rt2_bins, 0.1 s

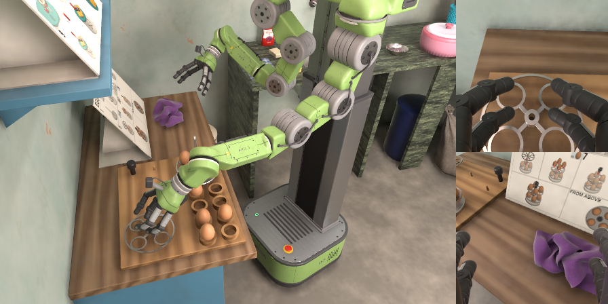R 359 -347 162, 81 21 -55, 25 -97 0, 126, tips 18 -74 147, 18 74 147, -18 74 147, -18 -74 147. L 781 162 94, 69 -22 -68, -31 -95 0, 38, tips 18 27 147, 18 -27 146, -18 -27 146, -18 27 146. Base. Camera 930 852 884, -41 -65 -63, -84 54 -1

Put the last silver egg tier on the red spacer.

0 128 128 128 128 128 128 0 128 128 128 128 128 128 128 128 128 128 128 128 128 128 121 128 128 128 178 128 128 128 128 128 128 128 128 128 128 128 128 128 128 128
